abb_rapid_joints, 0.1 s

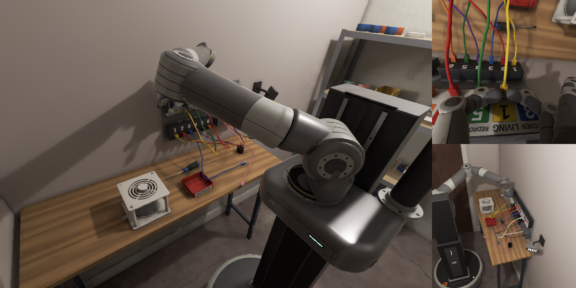R joints 46 73 -85 92 -61 -92 64, 61 -682 1134, 11 -33 -94, 99 8 9, 7, tips 0 -16 157, 30 120 161, 0 14 162, -30 126 155. Torso joints 919. Base. Camera 516 160 1562, -52 -66 -55, -81 58 7
MoveAbsJ [46.2,72.6,-85.1,91.8,-61.2,-91.9,64.1], vmax, fine, tool0;
g_MoveTo 7.0;
Set_thumb [0.0,-15.9,157.0];
Set_index [30.3,120.4,160.9];
Set_middle [0.0,14.4,161.7];
Set_ring [-30.3,126.3,155.2];
Set_torso [919.2];
Set_base [0.0,0.0,0.0];

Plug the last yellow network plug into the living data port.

MoveAbsJ [46.5,72.7,-84.8,91.5,-61.0,-91.8,64.1], vmax, fine, tool0;
g_MoveTo 0.0;
Set_thumb [0.0,-5.7,150.8];
Set_index [30.3,126.6,155.6];
Set_middle [0.0,-2.1,151.5];
Set_ring [-30.3,125.6,155.6];
